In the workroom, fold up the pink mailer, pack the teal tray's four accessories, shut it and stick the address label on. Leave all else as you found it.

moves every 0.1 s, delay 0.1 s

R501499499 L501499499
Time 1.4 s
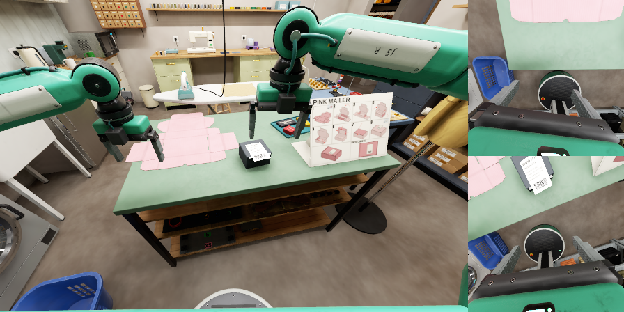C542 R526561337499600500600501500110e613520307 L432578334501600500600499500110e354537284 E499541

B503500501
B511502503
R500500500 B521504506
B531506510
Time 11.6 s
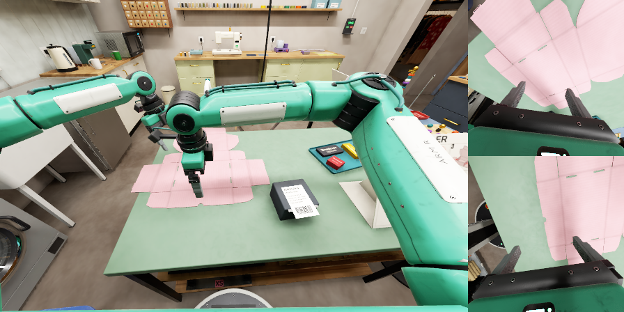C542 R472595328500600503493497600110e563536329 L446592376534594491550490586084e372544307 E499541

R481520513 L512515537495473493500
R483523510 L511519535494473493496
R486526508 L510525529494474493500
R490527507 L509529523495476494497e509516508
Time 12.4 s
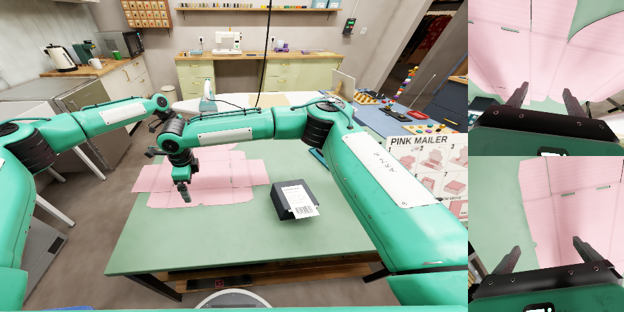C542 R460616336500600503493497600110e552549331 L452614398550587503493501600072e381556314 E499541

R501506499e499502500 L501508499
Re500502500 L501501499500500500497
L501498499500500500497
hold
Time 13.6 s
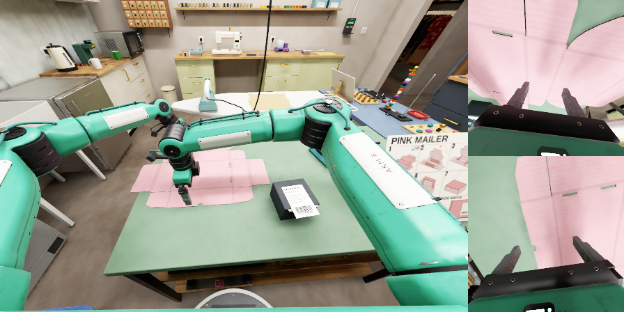C542 R460618336500600503493497600110e552548331 L453616398550587503493501600069e381557315 E499541

hold
hold
R502513501500501500500 L502511499
R502526503 L503523499501500501500
R502525503 L503523500
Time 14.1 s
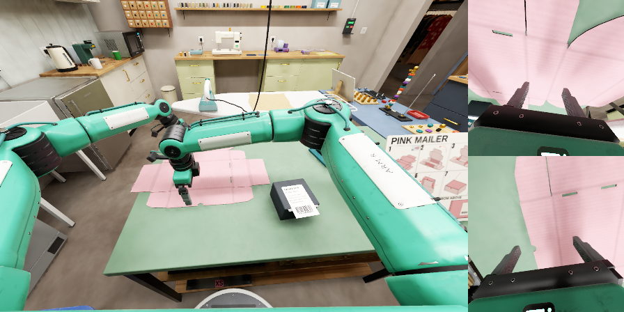C542 R460624337500600503494497600110e552552331 L453621399550587503493500600069e381559315 E499541

R501515501 L502515499
R501508499 L501509498
R501506498 L500507498
R501505499 L500505499e504503503
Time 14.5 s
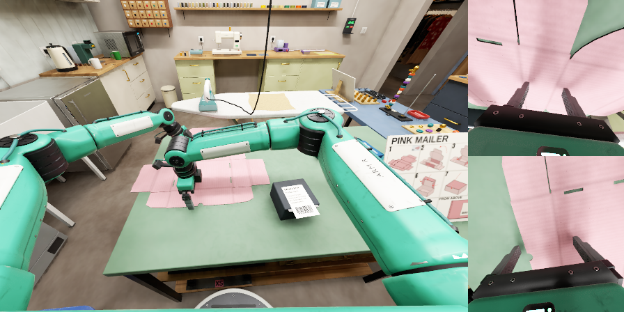C542 R461629337500600503494497600110e552555331 L453627398549587504493500600069e382562315 E499541

R501505500 L501505500e504503502
R501505500 L501507499e503504501
R501504500 L501510499e504506502
L501511499e504506502
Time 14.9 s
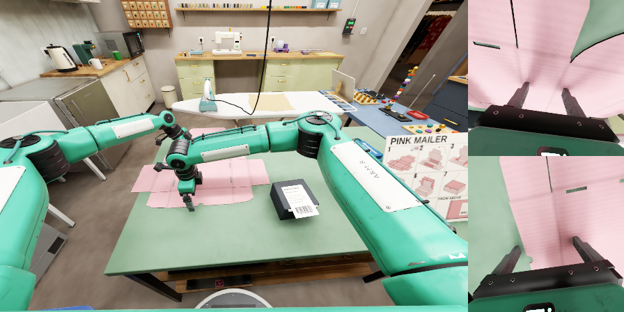C542 R460631338500600503494497600109e551557332 L453628399550587504493499600069e382563316 E499541

R501504500
hold
R501504500
hold
R500503504
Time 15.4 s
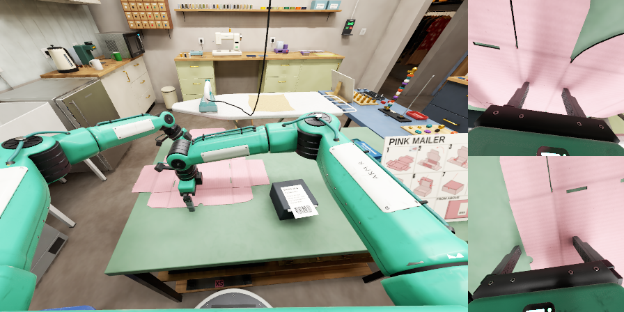C542 R460632338500600502494498600109e551557332 L453629400550587504493499600069e382564317 E499541

R500502508
R500502510
R500502510
hold
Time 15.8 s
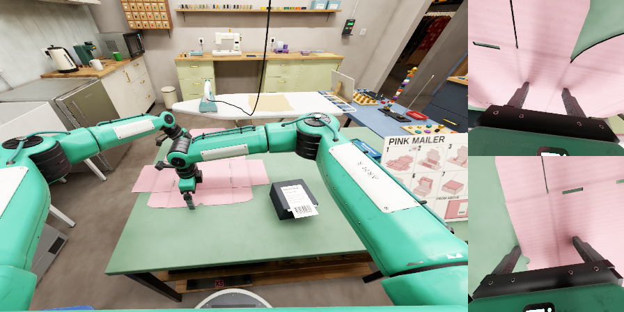C542 R460632341500600502494498600110e551558332 L453629400550587504493499600069e382564317 E499541

R501502504
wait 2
R501500504
R501498504
R501495504
R501492504
R501487504
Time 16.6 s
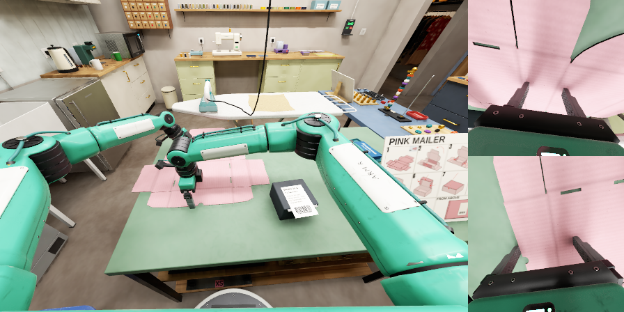C542 R460631341500600502494498600110e551557332 L453629400550587504493499600069e382563317 E499541

R501481505
R500476506
R500473508
R500470510e502482498
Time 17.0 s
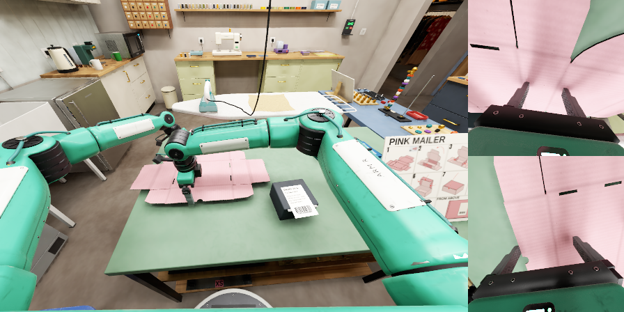C542 R460622342500600502493498600110e552553332 L453629400550587504493499600069e382564317 E499541

R500468513e501482498
R500465516e499483498
R499462520e499481497
R499461524e496483497
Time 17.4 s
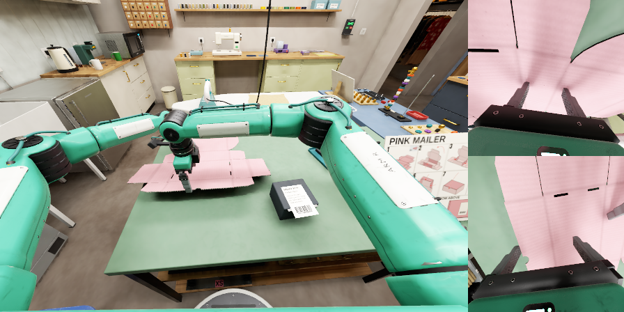C542 R460606347500600502493498600110e551544331 L453628400550586504493499600069e382563317 E499541

R499462528e495483496
R498464531
R498466534
R497469538
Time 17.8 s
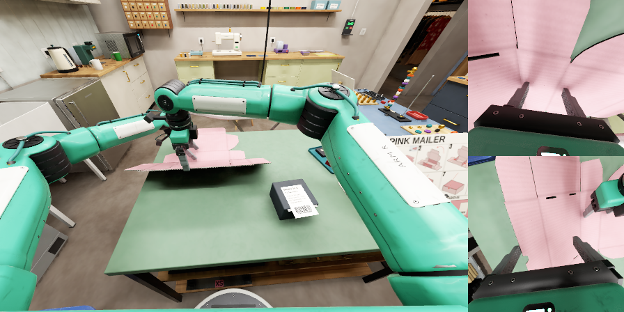C542 R459591357501600501493499600110e547538329 L453628400550586504493499600069e382563317 E499541

R497473539503501501500
R497478538
R498483535
R498489529e480496494
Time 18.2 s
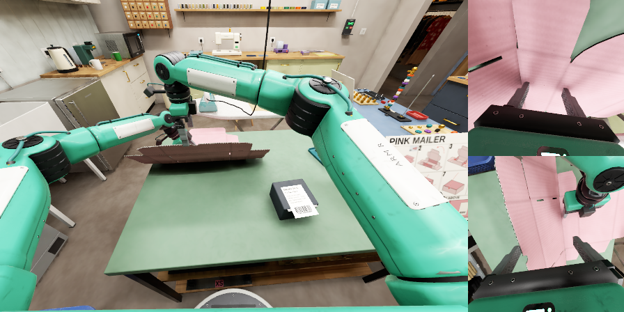C542 R458579372500600501493499600110e538535327 L453628400550586504493499600069e382563317 E499541

R499495519
R500506495
R502517471
R504527460e532506509
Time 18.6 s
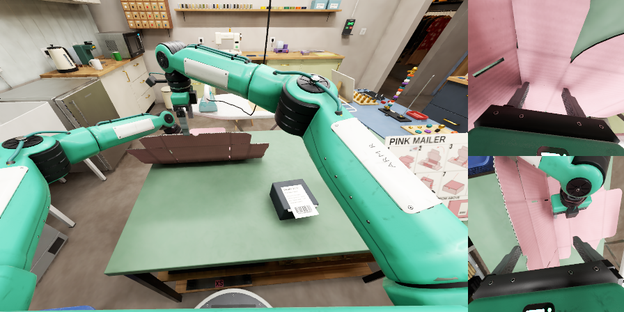C542 R458578374500600502493498600110e540535327 L453628400550586504493499600069e382563317 E499541

R504534458e528507507
R503539459
R503542462
R503542467
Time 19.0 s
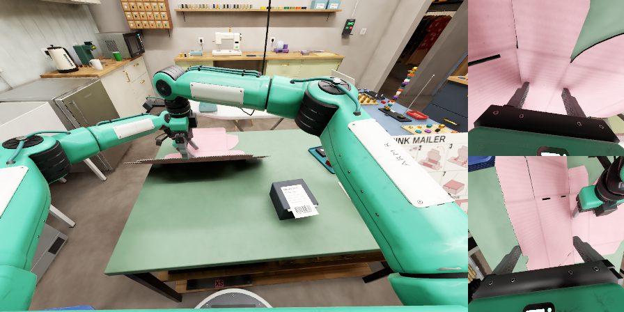C542 R459592355500600503494497600110e550539330 L453628400550587504493499600068e382563317 E499541

R503540470
R503535472e505514503
R503532473502500500495e504510502
R503529478513500501500e501499500
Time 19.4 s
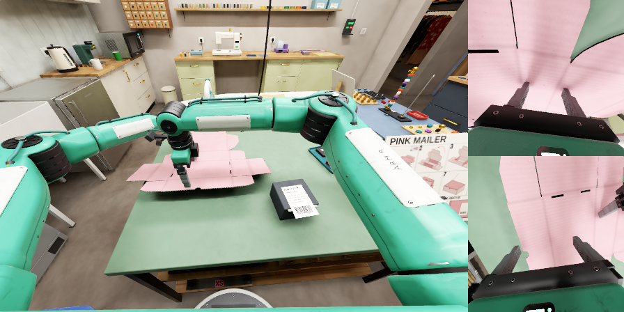C542 R460609342500600504494496600108e553545331 L453628400550586504493499600068e382563316 E499541

R502526485525500502500e496490498
R501521490530500503500
R501516494531500503500
R501509499528499502500
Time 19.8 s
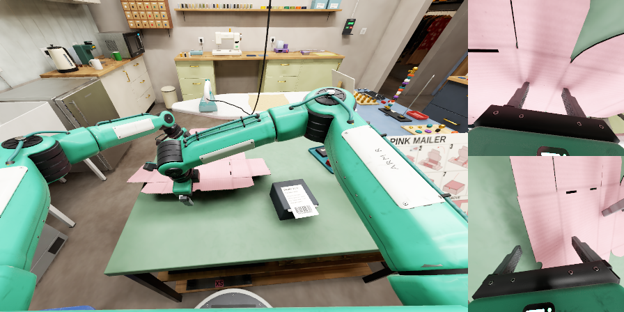C542 R461620336497591541495459591105e548540330 L453628400550586504493499600068e382563316 E499541

R501503503522499502500
R501501506513500501500
R500500508
R500500508
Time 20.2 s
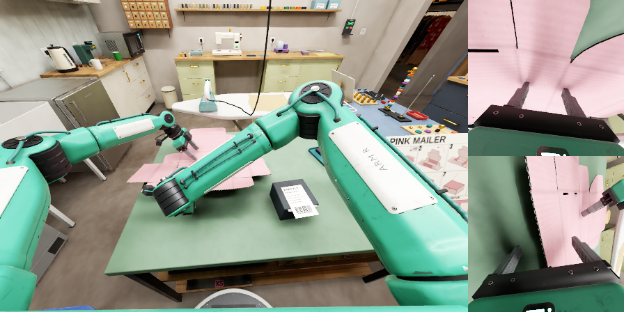C542 R460622338495576564495436576105e543539329 L453628400550586504493499600068e382563317 E499541

hold
hold
L501500499
L500489498498499500500
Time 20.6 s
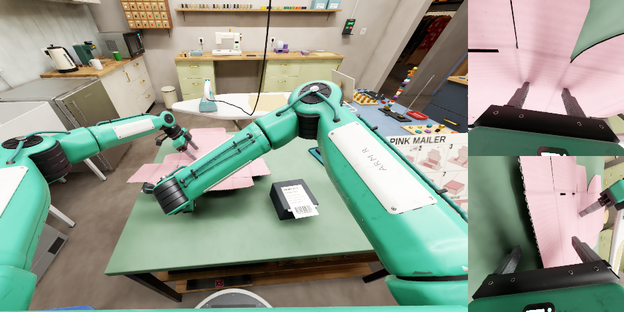C542 R460622339495577564495436577105e543539328 L453628400550587504493499600069e382563317 E499541

L499478480492499499500
Re499501500 L498474458485500499500e486486491
L495484447481500499500e483491487
L492498446482500499500e481499485
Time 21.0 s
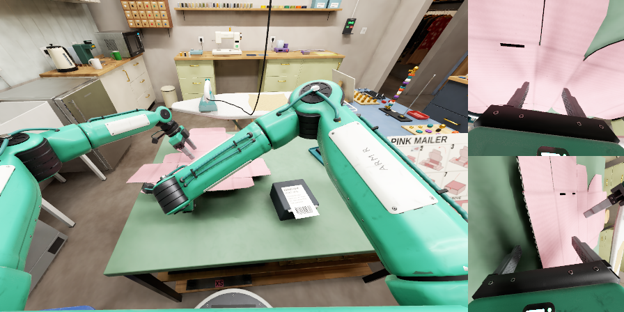C542 R460621339496577564495436577105e543538328 L452620385551585487492519598069e376558312 E499541

L494511463494500500500
L499518482507500501500
L502517491514501501500
L501511495516501501500
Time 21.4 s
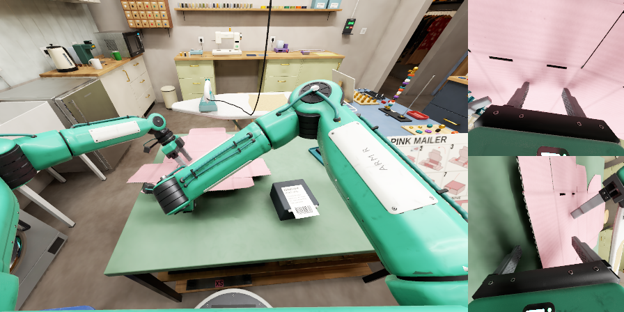C542 R461621339496577564495436577105e543538328 L450626374550586489492518598069e368560305 E499541

L501507497513500501500
R501500500500500500485 L501507498509500501500
R500502502 L501508498
R499501506501500500488 L501510498501500500503
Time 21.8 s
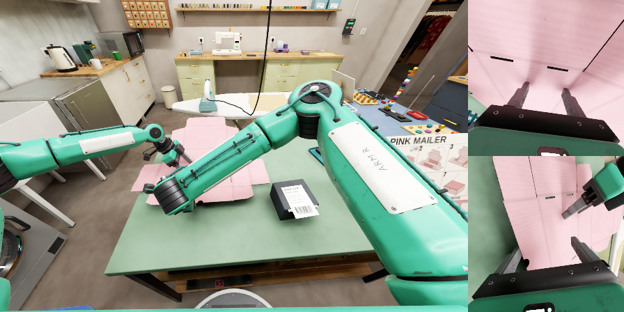C542 R461622338496577564495436577091e543539328 L450628374550587504492499600068e365560302 E499541

R499496507 L501510498500500500503
R500490508501501500488
R500485511499501500500
R499484515497500500488e508491499
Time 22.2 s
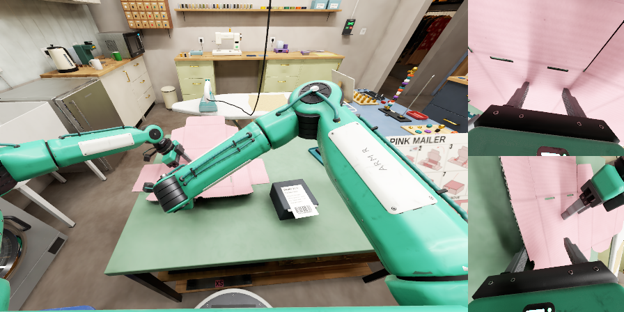C542 R460619341496578563495437578072e544538328 L450629375551586505492499600069e364561302 E499541

R499486518495500500500
R499489520493500500489
R499493523492500500500
R499496524492500500488
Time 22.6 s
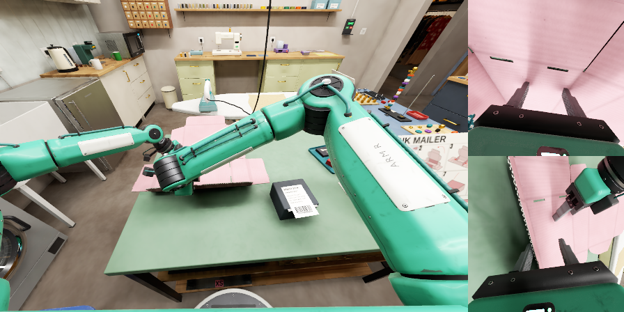C542 R460615348496583555494445583051e548536329 L450628375551586505492499600069e364561302 E499541

R499501524
R499505523499500500494
R499510521
R499512519
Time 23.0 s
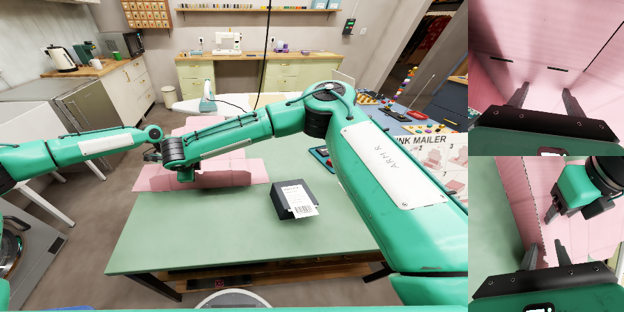C542 R459617358497587549494451587035e549541330 L450628375551586505492499600069e364561302 E499541

R500510513e496507501
R500505507501500500504e497502500
R501498500e498497499
R502491491501501500507e501494499
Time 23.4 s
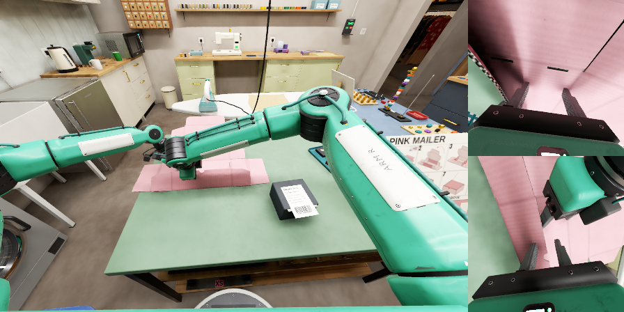C542 R459619361497587549494451587040e548541330 L450628375551586505492499600069e364561302 E499541

R502488483499500500500e503493499
R502488478496500500500e503493499
R503492474494500500500e502495499
R503493472493500500500
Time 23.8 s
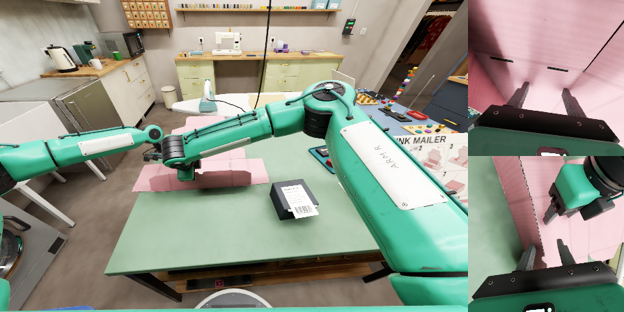C542 R459615352497589545494455589045e550538329 L450628375551586505492499600069e364561302 E499541

R507479478495500500500
R511464486498503501500 L501509497498500501500
R515465493497518505500 L501501498491500501500
R517473498494535510500e512490498 L500489498485500502495e515494515
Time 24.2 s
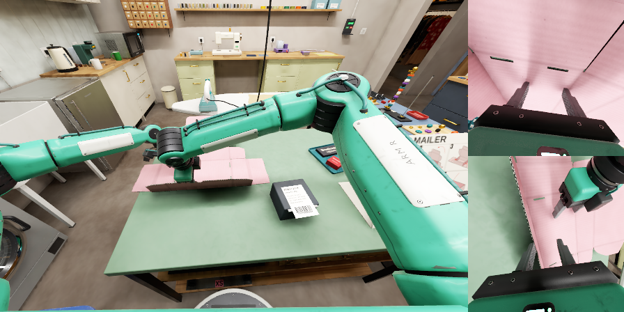C542 R463604345498591541500459591045e555532328 L450628375551586503492501600072e365561303 E499541

R520480502493542512500 L497468497490500507500e512476511
R522481501493543513500 L494448495499501514495
R524483499494543513500 L491441491504501518500
R525487500494543512500e524501500 L489443488504501519496
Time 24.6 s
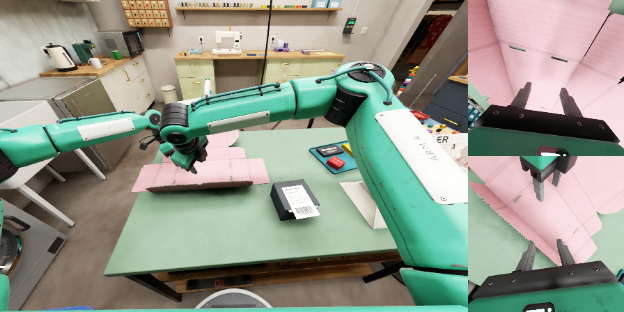C542 R471595345503595530561474575045e564530327 L448613372538592494492510599060e368547303 E499541

R525492502493542512500e526501499 L483449481504500518500
R526495503494542513500 L477458472504500518495
R527497502496543511500 L470472461504501518500
R528498502497544509500 L467485455504501518496e482482472
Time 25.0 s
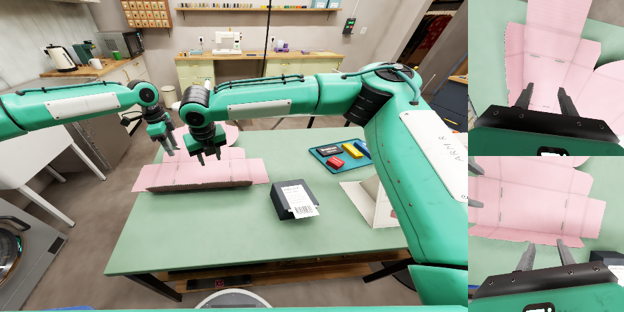C542 R482592346501598520597494522045e576531326 L439593363512599501490500600051e364533295 E499541

R528499503499544506500 L468494456503501517500
R529500504500545504500e516494495 L473498462503501514500
R529500505501545503500 L481504473502500511500
R529499504502545502500 L489508484501500508500
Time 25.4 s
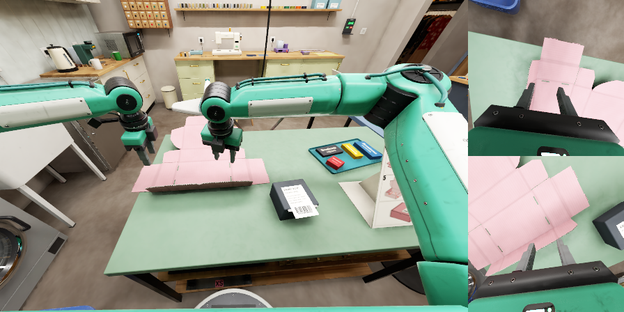C542 R495592348505598517590503456045e585529324 L426591346489599507492492599047e357531285 E499541

R529500503501545502500 L496506493
R529500503501544502500e514496494 L499502497500500501497
R526500503501540502500e513495494 L500499498500500500497
R521501501501535502500
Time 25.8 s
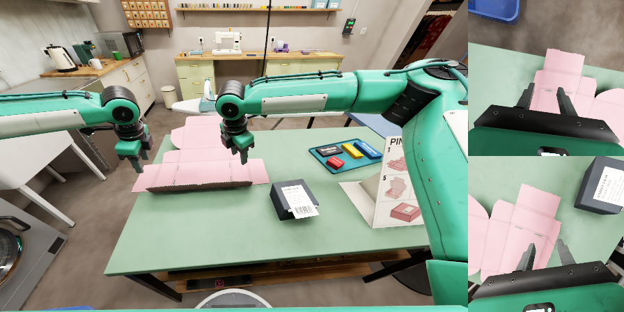C542 R507592350513598513542506409045e591526321 L423593343484598508493491599044e356531284 E499541

R514504500501527501500
R507507500501518501500
R502504500501509500500
R501501499500503500500
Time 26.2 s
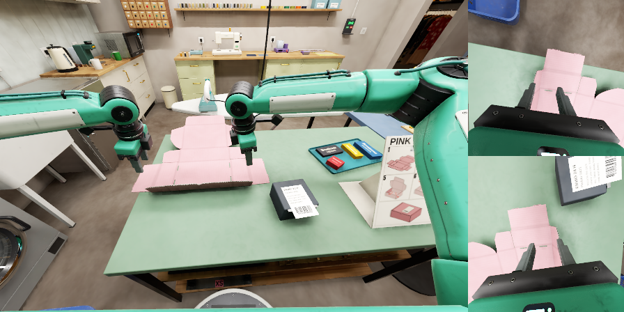C542 R512595351515599509507508401045e593527321 L423593343484598507493491599044e356531285 E499541

hold
hold
R503518491509490498500 L501519492508502502500
R505538484518482497497 L500538485516504503500
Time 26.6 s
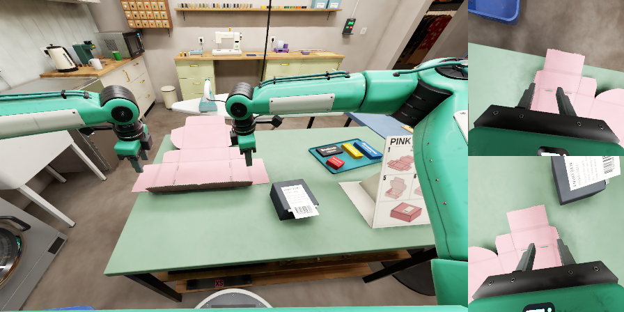C542 R512596350515598511508510401045e593528321 L423594343484598509493490599044e355532284 E499541

R505544481520479496500e503508502 L500544482520504503500e487520489
R505541483518480496494e498508504 L501541484519504503492e489523492
R504533492511488498500e498512505 L500533493511503501500e493523498
R504525502504496500489e500515504 L497525503504501500481e497520502
